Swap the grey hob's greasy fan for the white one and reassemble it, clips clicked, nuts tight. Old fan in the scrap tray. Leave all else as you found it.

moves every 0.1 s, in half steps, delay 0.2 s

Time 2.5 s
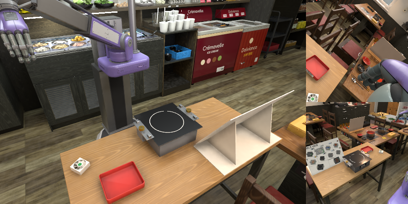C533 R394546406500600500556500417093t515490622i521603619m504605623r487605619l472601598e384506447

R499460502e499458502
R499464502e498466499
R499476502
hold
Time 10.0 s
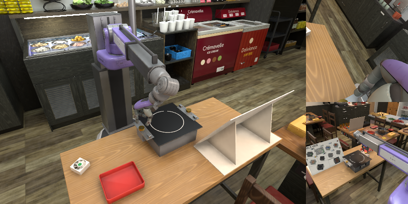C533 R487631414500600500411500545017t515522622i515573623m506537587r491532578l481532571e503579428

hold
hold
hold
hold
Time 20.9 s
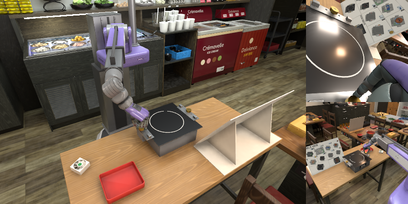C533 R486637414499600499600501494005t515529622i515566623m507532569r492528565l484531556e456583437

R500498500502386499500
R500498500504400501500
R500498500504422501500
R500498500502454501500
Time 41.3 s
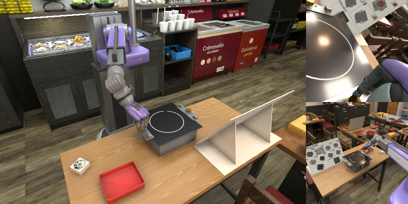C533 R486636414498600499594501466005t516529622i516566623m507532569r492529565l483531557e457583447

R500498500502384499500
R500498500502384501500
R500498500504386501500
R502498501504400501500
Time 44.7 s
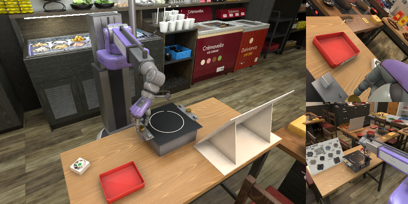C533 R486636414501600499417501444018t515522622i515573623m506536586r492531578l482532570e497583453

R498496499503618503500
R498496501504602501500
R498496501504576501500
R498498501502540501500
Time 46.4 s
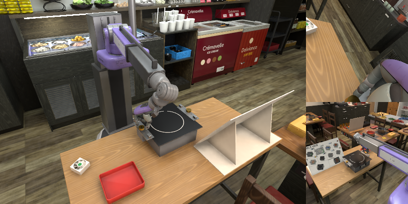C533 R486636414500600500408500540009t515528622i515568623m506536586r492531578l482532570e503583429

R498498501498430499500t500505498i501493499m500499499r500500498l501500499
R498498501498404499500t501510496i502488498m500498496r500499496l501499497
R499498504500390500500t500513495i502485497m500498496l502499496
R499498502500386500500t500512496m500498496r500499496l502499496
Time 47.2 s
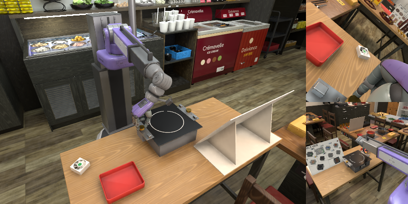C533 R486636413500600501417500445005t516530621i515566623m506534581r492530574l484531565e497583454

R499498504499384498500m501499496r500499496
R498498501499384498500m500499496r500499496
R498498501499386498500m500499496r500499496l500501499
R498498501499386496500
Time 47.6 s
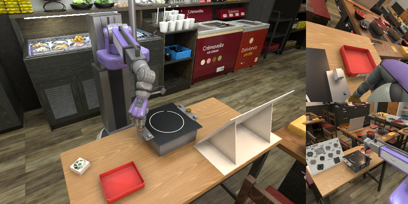C533 R486636414499600501479501402004t515530621i515566623m507532576r492529569l484530560e480583465

R498498499499384496500m500500497r500500497l501501499
R498498499501384496500
R498498499501384496500
R500498500501384496500m500501498r500501498
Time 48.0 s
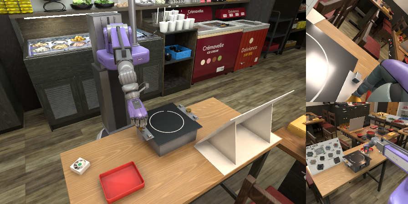C533 R486636414499600500553501415004t515530621i515566623m507532573r492528566l483531558e464583460

R500498500501384498500
R498498499502384499500
R498498499502384499500
R500498500502384499500
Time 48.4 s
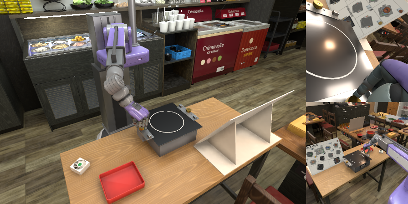C533 R486636414499600499599501485004t515530621i515566623m507533570r493529565l484531557e456583437

R500498500502384499500
R500498500504388501500
R500498500504400501500
R500496500504420501500
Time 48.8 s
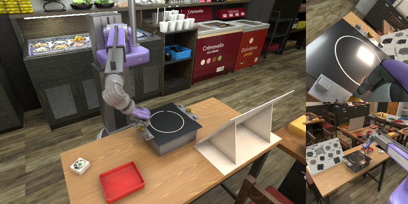C533 R486636414500600498587501550004t515530621i515566623m507533570r493529565l484531557e460583423

R500496500502452501500
R500494500
R499492502
R499492502
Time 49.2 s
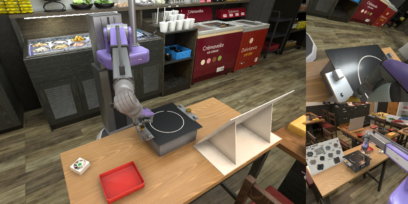C533 R486636414500600499548500588004t515530621i515566623m507533570r493529565l484531557e471583412

hold
hold
hold
R499486502
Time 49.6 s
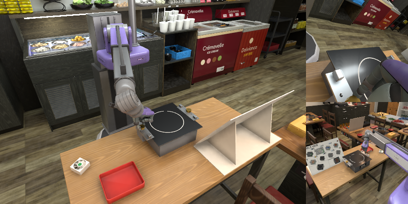C533 R486635414500600500547500588004t515530621i515566623m507533570r493529565l484531557e471583412

R500476500500502500500
R500462494500514500500
R501458484500530500500
R502464471499552498500
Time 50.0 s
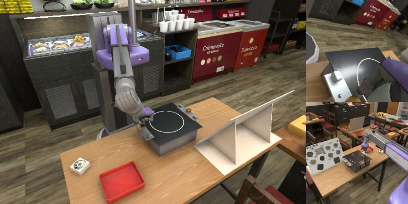C533 R486633414500600500547500588004t515530621i515566623m507533570r493529565l484531557e471581412

R505478462499568498500
R505490456499578498500
R507496454497582497500
R507500454496584499500
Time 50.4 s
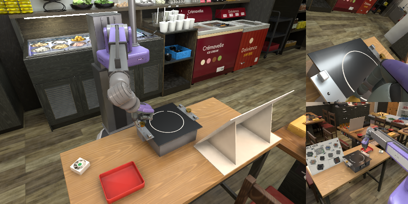C533 R487627407500600499576500565004t515530621i515566623m507533570r493529565l484531557e463575412

R505500454496584499500
R505508454496582499500
R506520456494580498500
R506554466494564498500
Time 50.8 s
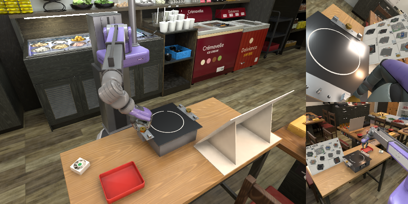C533 R488627399500600499597501523004t515530621i515566623m507533570r493529565l484531557e459575415

R504586478496542499500
R501608490498522499500
R501612496
R499600502
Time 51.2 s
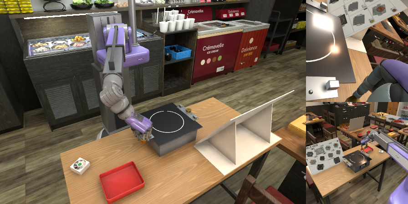C533 R489636392499600497598500480004t515530621i515566623m507533570r493529565l484531557e459583420

R499582504
R499558504
R499534502
R499514502
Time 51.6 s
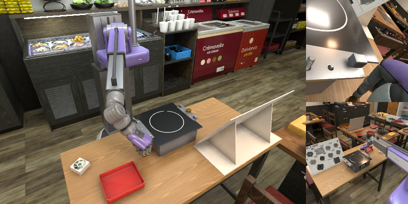C533 R490656391499600497597500476004t515530621i515566623m507533570r493529565l484531557e459601420

R499504502
hold
hold
Rt501506499i501493499
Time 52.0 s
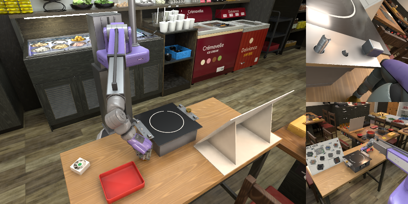C533 R490661391499600497597500476004t515530621i515566623m507533570r493529565l484531557e459605420

Rt501500500i500501500r500500499
Rt500499500r500500499
Ri500501500r499500500
Rt500500499i500501500r499500500
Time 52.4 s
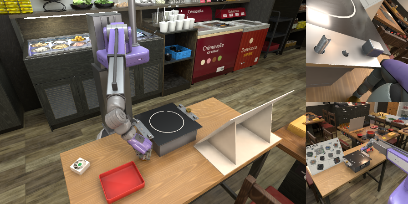C533 R490661391499600496597500476006t515528622i515567623m507533570r493529565l484531557e459605420

Rt500499500i500501500r500500499
Rt500495500i500505500m500500501r501500500l500500501
Rt500494500m500502505r500500504l500499505
Rt500496500i500504500m499501510r499499506l499500508
Rm499502512r499502508l499500506
R498488501r499502505l499502508
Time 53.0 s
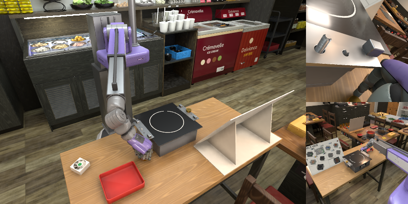C533 R490661391499600497597500476015t515523621i515572623m507534573r493528568l483530560e459605420

R498470501m500501503r499502505l500502506
R499440502t500500501m500501503l500501502
R503410505500504500500m500501503r500501502l500501502
R509388511500514500500l500501502
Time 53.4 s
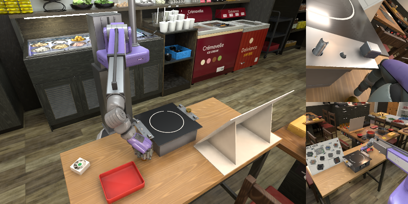C533 R490659391499600496597500476017t515522621i515573623m506535583r491530576l482531568e459603420

R519384522500528500500m500501502
R531398536500548500500
R544422548500568500500l500500501
R554452557500582500500
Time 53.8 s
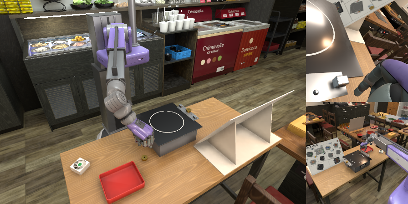C533 R492637394498600497593500464017t515522622i515573623m506536586r491531578l482532570e463582429

R557474562501586498500
R559490563501588498500
R559496563500588500500
R558496560500588500500
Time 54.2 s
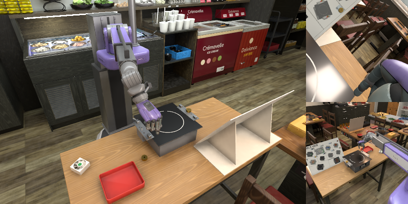C533 R501629403497600499567501426017t515522622i515573623m506536586r491531578l482532570e474577446

R558496560498588499500
R558496560498588499500
R559498563499588502500
R558496560499588502500
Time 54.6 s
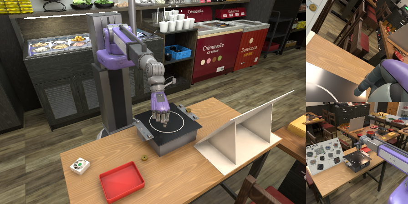C533 R513628416499600500508500400017t515522622i515573623m506536586r491531578l482532570e499576467

R558496560500588500500
R558496560500588500500
R558498560502588501500
R558498560502588501500
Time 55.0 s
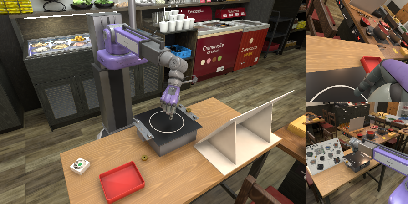C533 R523627426500600500458500409017t515522622i515573623m506536586r491531578l482532570e517576473

R555496562502588501500
R555496562502588501500
R556498560502588501500
R551504554504578501500
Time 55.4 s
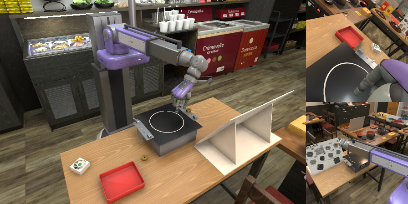C533 R536627440501600499411500454017t515522622i515573623m506536586r491531578l482532570e543575474

R540512543504562501500
R525514528504540501500
R511508513504520501500
hold
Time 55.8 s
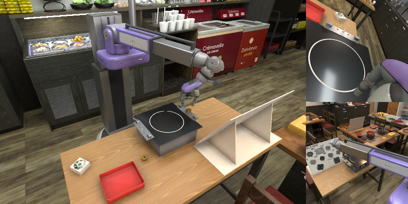C533 R545628449500600498400500501017t515522622i515573623m506536586r491531578l482532570e555577470

hold
R498500499501500498500
hold
R498498501
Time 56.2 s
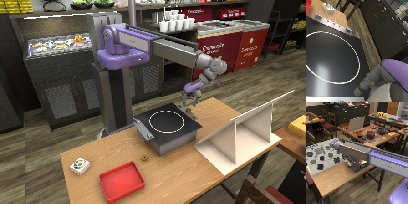C533 R546629450499600500400499506017t515522622i515573623m506536586r491531578l482532570e556577469

hold
hold
R499516498
R499534496
R499542498
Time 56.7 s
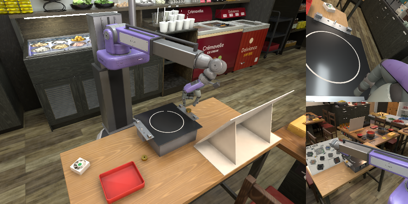C533 R546630450500600500400500506017t515522622i515573623m506536586r491531578l482532570e556578469

R498534499
R498518501
hold
hold
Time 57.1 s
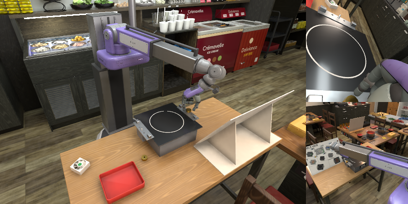C533 R546636450500600500400500506017t515522622i515573623m506536586r491531578l482532570e556583469

hold
R496498499t501504500i500498500
Rt501506500i500497500
R496498499500498500500t500506500
R498498501500496500500t500505500i500497500
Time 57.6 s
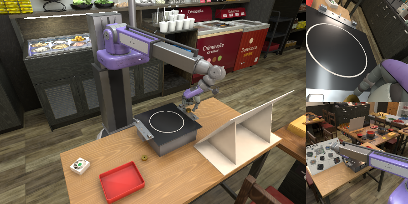C533 R546637450500600500400500506015t515524622i515572623m506536586r491531578l482532570e556584469

R498498501500496500500t500505500i500497500
R498498501500496500500t500500499i500496500
R498498501500496500500i500496499
R498498501500492500500t500504499i500497500
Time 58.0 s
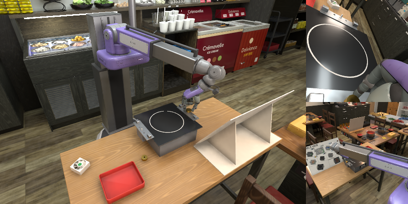C533 R546637450500600500400500504009t515529623i515568623m506536586r491531578l482532570e556584469

R498498501501478498500t501511497i501491498m500499498r500499498l501500499
R498498501501460498500t501517495i502485497m500498496r500499496l501499496
R496498501500430500500t501517494i503482496m500498496l502499496
R498496501498404499500m500498496r500499496l502499496
